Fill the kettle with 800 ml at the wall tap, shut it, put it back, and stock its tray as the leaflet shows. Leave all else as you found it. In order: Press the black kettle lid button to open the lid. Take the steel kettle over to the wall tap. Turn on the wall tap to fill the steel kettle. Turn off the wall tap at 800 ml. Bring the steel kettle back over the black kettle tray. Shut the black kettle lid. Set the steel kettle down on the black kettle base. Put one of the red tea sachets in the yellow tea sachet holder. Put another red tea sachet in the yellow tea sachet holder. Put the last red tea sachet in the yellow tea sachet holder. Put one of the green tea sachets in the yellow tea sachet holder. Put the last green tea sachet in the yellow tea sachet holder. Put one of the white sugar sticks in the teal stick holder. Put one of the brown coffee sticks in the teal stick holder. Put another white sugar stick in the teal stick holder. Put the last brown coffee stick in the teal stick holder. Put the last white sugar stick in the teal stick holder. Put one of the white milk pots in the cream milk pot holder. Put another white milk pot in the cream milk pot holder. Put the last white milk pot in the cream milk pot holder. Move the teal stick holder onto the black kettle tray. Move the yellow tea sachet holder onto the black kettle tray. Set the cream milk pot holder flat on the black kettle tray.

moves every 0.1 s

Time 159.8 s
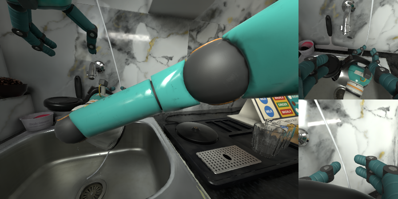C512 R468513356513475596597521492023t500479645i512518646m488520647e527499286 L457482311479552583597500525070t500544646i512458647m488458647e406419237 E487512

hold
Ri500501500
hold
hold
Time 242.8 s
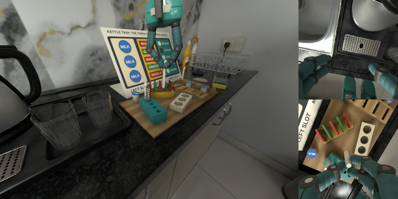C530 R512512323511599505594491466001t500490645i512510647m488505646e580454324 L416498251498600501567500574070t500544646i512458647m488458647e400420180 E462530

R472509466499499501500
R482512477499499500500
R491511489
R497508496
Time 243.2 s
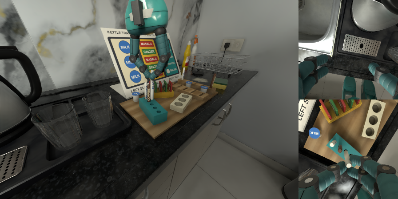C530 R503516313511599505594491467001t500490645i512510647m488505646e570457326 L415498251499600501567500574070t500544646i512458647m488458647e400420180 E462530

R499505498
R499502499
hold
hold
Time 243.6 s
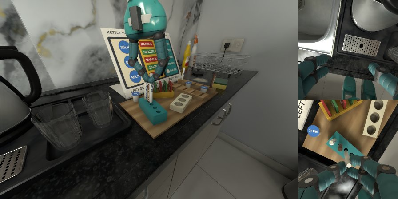C530 R502518312511599504594491467001t500490645i512510647m488505646e569458326 L416498251498600501567500574070t500544646i512458647m488458647e400420180 E462530

hold
R501502501
R501505501500500499500
R501506501
R500507500
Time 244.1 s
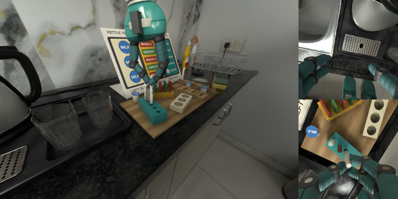C530 R503520312511599504594491467001t500490645i512510647m488505646e569459326 L416498251498600501567500574070t500544646i512458647m488458647e400420180 E462530

R500510500
R500514500
R500515500
R500514500
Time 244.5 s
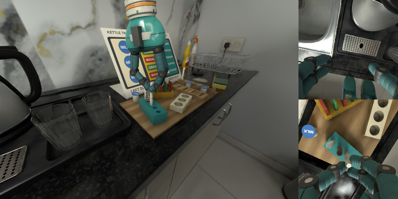C530 R503525312512599504594490467001t500490645i512510647m488505646e568461327 L416498251498600501567500574070t500544646i512458647m488458647e400420180 E462530

R500509500
R500504500
R500501500
hold
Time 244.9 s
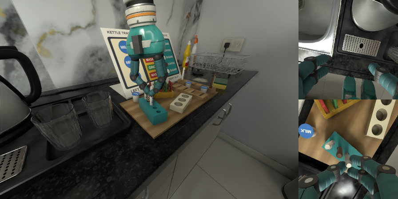C530 R503528312511599504594491467001t500490645i512510647m488505646e568463327 L416498251498600501567500574070t500544646i512458647m488458647e400420180 E462530

hold
R500501500t500501499i500498499
Rt500501500i500499500
Rt500498500i500502500m500502500
Rt500497500i500503500m500503500
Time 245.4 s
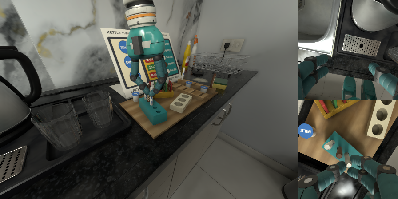C530 R503528312511599504594491467003t500488645i512512647m488506646e568463327 L416498251498600501567500574070t500544646i512458647m488458647e400420180 E462530

Rt500496500i500504500m500505500
R500498500t500492500i500507500m500510501
R500489500t500487500i500512500m500516501
R503480501i500510499m500514501
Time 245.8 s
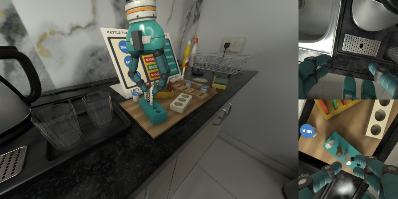C530 R503525312511599504594491467024t500478645i512521647m488518646e569462327 L416498251498600501567500574070t500544646i512458647m488458647e400420180 E462530

R514479508
R528484516
R539489522500501500500m500502500
R545492525
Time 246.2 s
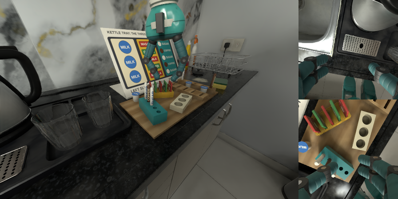C530 R516519320511599504594491466034t500474645i512525646m488525647e581457324 L416498251499600501567500574070t500544646i512458647m488458647e400420180 E462530

R546494526500501500500
R546496526
R546498527500501500500
R547498527500502500500
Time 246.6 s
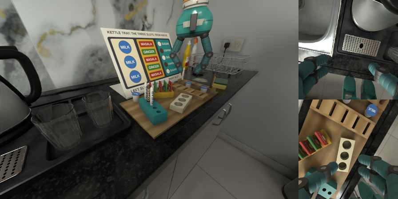C530 R537517332511599504593491465034t500474645i512525646m488525647e601451315 L416498251499600501567500574070t500544646i512458647m488458647e400420180 E462530

R547499527
R546500527500501500500
R546501526
R546503526500501500500
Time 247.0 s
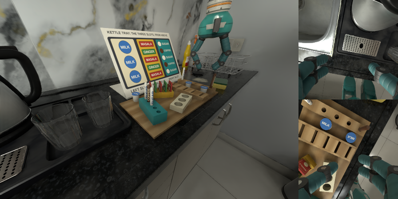C530 R558517344511599503593491464034t500474645i512525646m488525647e613445304 L416498251499600501567500574070t500544646i512458647m488458647e400420180 E462530

R542505524
R536507520
R523510513501501500500
R510511505
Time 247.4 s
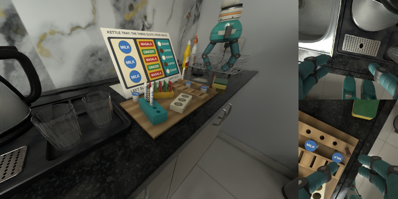C530 R570520351510599503592492463034t500474645i512525646m488525647e617443299 L416498251498600501567500574070t500544646i512458647m488458647e400420180 E462530

R503509501
R500505501
hold
hold
hold
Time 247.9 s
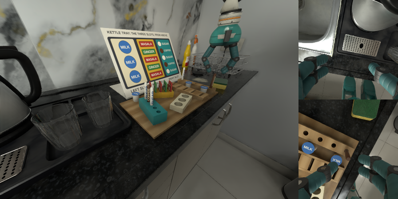C530 R571523351510599504592492462034t500474645i512525646m488525647e617444300 L416498251498600501567500574070t500544646i512458647m488458647e400420180 E462530

R501506500t500505500i500495500m500494500
R501512500
R501513500t500505500
R500512500t500505500i500495500m500494500
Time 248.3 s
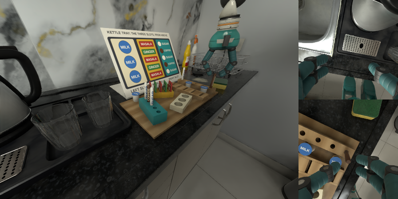C530 R571527351511599504592492462024t500478645i512521646m488520647e616444300 L416498251498600501567500574070t500544646i512458647m488458647e400420180 E462530

R500509500t500505500i500495500m500494500
R500505500t500505500m500494500
R500502500t500505500i500495500m500494500
Rt500505500i500495500m500494500
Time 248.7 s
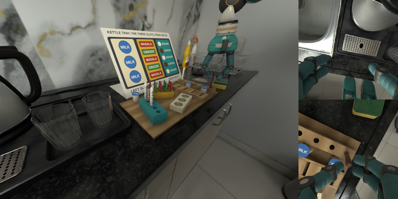C530 R571529351511599504592492462013t500484645i512516646m488513647e616445301 L416498251498600501567500574070t500544646i512458647m488458647e400420180 E462530

Rt500505500i500495500m500494500
Rt500505500i500495500m500494499
Rt500505500i500495500m500494499
R500498500t500501500i500499500m500499500
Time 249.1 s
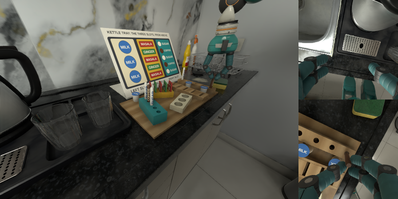C530 R571529351511599504592492462003t500489646i512511647m488507647e616445301 L416498251498600501567500574070t500544646i512458647m488458647e400420180 E462530

R500487500t500502498i500498498m500499499
R498476499t500502498i500497498
R489475493t500504499i500496499m500497500
R478479486500499500500m500498500
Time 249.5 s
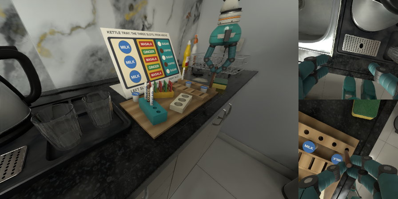C530 R569521350510599504592492462001t500490645i512511646m488505646e617443300 L416498251498600501567500574070t500544646i512458647m488458647e400420180 E462530

R467484479
R458488473i500495498
R455492470499499500500e484506517
R455494470
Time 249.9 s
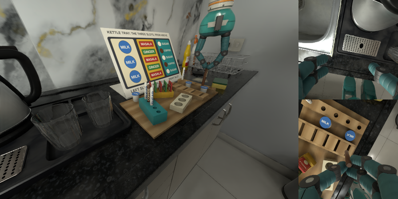C530 R553516339511599504593492464000t500491646i512511647m488504646e613445304 L415498251498600501567500574070t500544646i512458647m488458647e400420180 E462530

R454495471500499500500
R455497470500499500500
R455498470500498500500
R455498471
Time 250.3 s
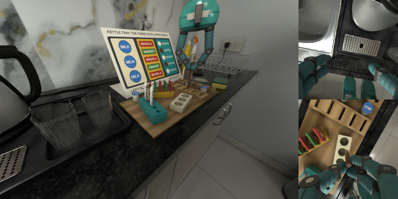C530 R532514326511599505594492466000t500490646i512511647m488504646e600449315 L416498251498600501567500574070t500544646i512458647m488458647e400420180 E462530

R454500471499499500500
R455501470
R458503472500499500500e453509517
R462505475e455506512
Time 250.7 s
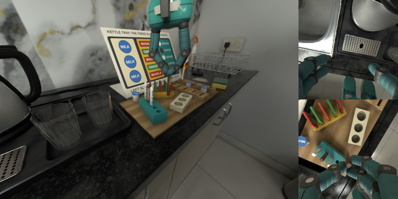C530 R513514313511599505594491467000t500490646i512511647m488504646e580454324 L415498251498600501567500574070t500544646i512458647m488458647e400420180 E462530

R474508483
R487510491
R496508497
R498504499
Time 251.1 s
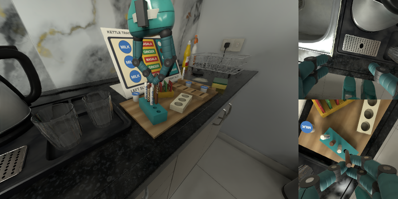C530 R505518308511599505594491467000t500490646i512511647m488504646e570457326 L415498251498600501567500574070t500544646i512458647m488458647e400420180 E462530

R499502499499499501500
hold
R500500500500500500500
hold
hold
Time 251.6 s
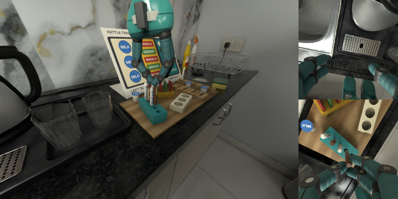C530 R505518307511599504594491468000t500490646i512511647m488504646e570458326 L416498251498600501567500574070t500544646i512458647m488458647e400420180 E462530

R500502500499500501500
R501504500499500502500
R501506500499500502500
R500507500
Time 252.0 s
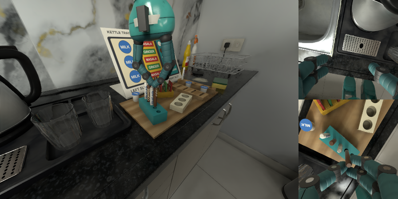C530 R505520307508600503594493468000t500490646i512511647m488504646e572458326 L416498251498600501567500574070t500544646i512458647m488458647e400420180 E462530

R500510500
R500513500
R500515500
R500514500
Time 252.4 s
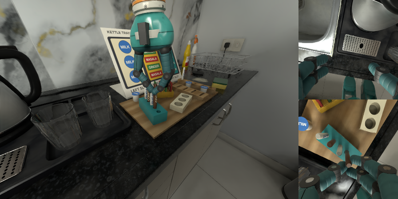C530 R505525307508600503594493468000t500490646i512511647m488504646e572461326 L416498251498600501567500574070t500544646i512458647m488458647e400420180 E462530

R500509500
R500505500
hold
hold
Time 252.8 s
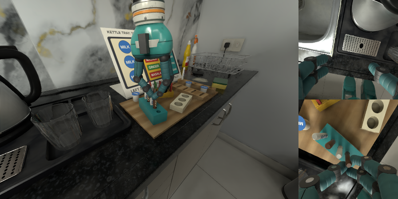C530 R505528307508600503594493468000t500490646i512511647m488504646e572463326 L416498251498600501567500574070t500544646i512458647m488458647e400420180 E462530

hold
Rt500501500i500498500
R500501500t500499500i500499500
Rt500499500i500501500m500502500
Rt500497500i500503500m500503500
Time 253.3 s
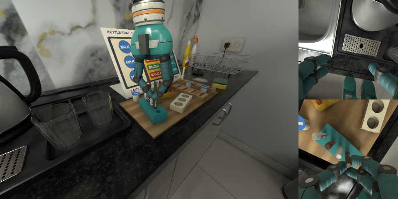C530 R505528307508600503594493468001t500489646i512512647m488504646e572463326 L416498251498600501567500574070t500544646i512458647m488458647e400420180 E462530

Rt500496499i500504499m500505500
R500498500t500493499i500508499m500511500
R500489500t500487500i500514500m500518501
R501480502i500510500m500516501
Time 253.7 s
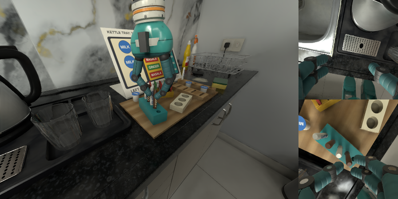C530 R505526307508600503594493468018t500481645i512520646m488514646e572462326 L416498251498600501567500574070t500544646i512458647m488458647e400420180 E462530

R507480512i500505500
R514484524t500497500i500501500
R520488535500501499500
R524492542
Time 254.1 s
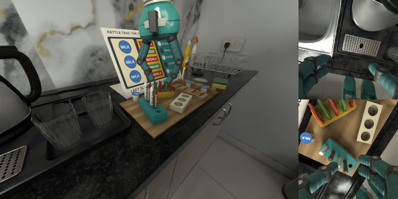C530 R511519317509600503594493467033t500474646i512525647m488524647e580457324 L416498251498600501567500574070t500544646i512458647m488458647e400420180 E462530

R525494544
R525496544501501500500
R525497544e518492492
R525498544501501499500
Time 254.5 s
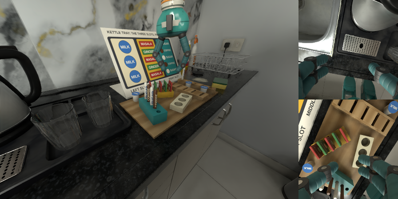C530 R522517337509600503594493466033t500474646i512525647m488525647e590454321 L416498251498600501567500574070t500544646i512458647m488458647e400420180 E462530

R525498544
R525500544501501499500
R525500544501502500500
R525501544
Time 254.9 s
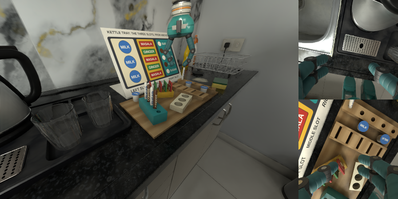C530 R533516356510599503593492464033t500474646i512525647m488525647e593454319 L416498251498600501567500574070t500544646i512458647m488458647e400420180 E462530

R526502545501501499500
R525504544
R522506539
R518507532501501500500
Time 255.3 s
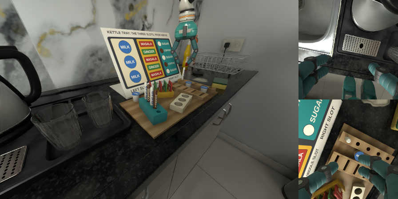C530 R544518375510599503593491463033t500474646i512525647m488525647e591457321 L416498251498600501567500574070t500544646i512458647m488458647e400420180 E462530

R511510520
R505511508
R501509502
R500505501
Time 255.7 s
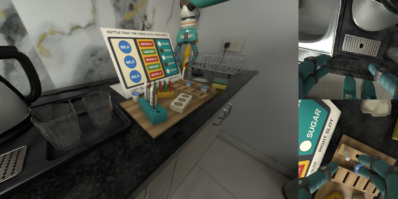C530 R547522381510599503592492463033t500474646i512525647m488525647e589459322 L416498251498600501567500574070t500544646i512458647m488458647e400420180 E462530

hold
hold
hold
R500505499t500505500i500495500m500495500
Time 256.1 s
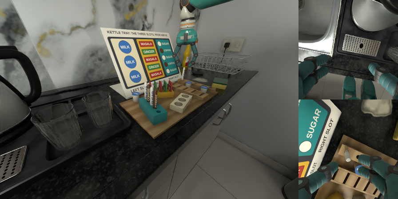C530 R547523381510599504592492462033t500474646i512525647m488525647e589460322 L416498251498600501567500574070t500544646i512458647m488458647e400420180 E462530

R500511499
R500513499t500505500i500495500m500495500
R500512500t500505500i500495500m500495500
R500508500t500505500i500495500m500495500
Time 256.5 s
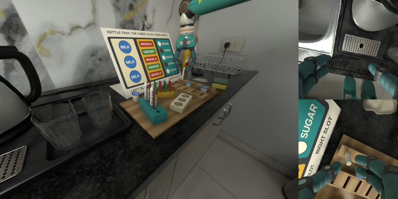C530 R547528381510599504592492462020t500481646i512519647m488518647e589461322 L416498251498600501567500574070t500544646i512458647m488458647e400420180 E462530

R500505500t500505500i500495500m500495500
Rt500505500i500495500m500495500
Rt500505500i500495500m500495500
Rt500505500i500495500m500495500
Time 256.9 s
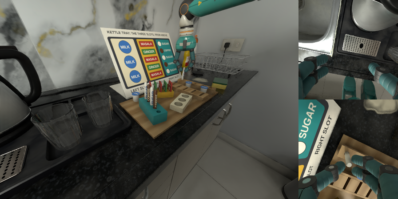C530 R547529381510599504592492462008t500487646i512513647m488512647e589462322 L416498251498600501567500574070t500544646i512458647m488458647e400420180 E462530

Rt500505500i500495500m500494500
Rt500505500i500495500m500494500
R500498500t500500499i500499500m500494500
R500486500t500503498i500497498m500499499
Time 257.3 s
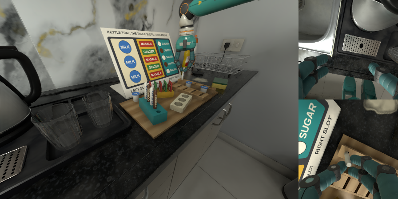C530 R547528381511599504592492462002t500489646i512511648m488506647e589462322 L416498251498600501567500574070t500544646i512458647m488458647e400420180 E462530

R499473498t500504498i500496498m500499499
R494467488m500500499
R488470477i500496499
R482476466500499499500e509484494
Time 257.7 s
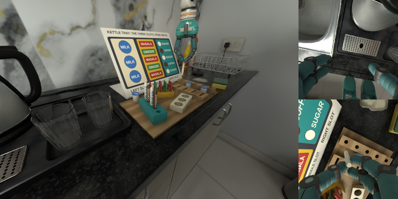C530 R543515374510599504592492463001t500490645i512511647m488506646e591456320 L416498251498600501567500574070t500544646i512458647m488458647e400420180 E462530

R479484458i500495498
R477490454
R476493453499499501500
R476496453
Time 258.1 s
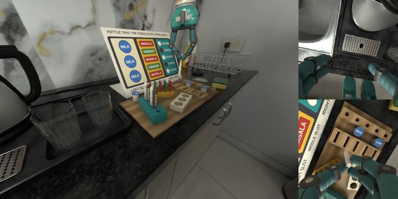C530 R533510353511599505593492464001t500490645i512511647m488506646e594452319 L416498251498600501567500574070t500544646i512458647m488458647e399420180 E462530

R476498453499499500500
R476500454
R476501454499499500500
R476502453e485499506
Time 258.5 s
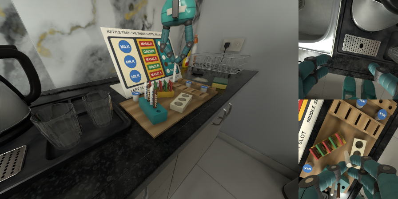C530 R523510332511599505593491466001t500490645i512511647m488506646e591452320 L416498251498600501567500574070t500544646i512458647m488458647e400420180 E462530

R476503453499499500500
R476504454
R477507454500499500500
R478508458
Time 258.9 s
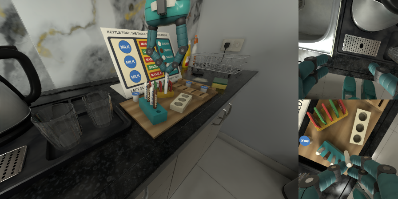C530 R512513312511599505594491467001t500490645i512511647m488506646e581453324 L415498251498600501567500574070t500544646i512458647m488458647e400420180 E462530

R480510463
R487511475
R495510488499499501500
R499507495
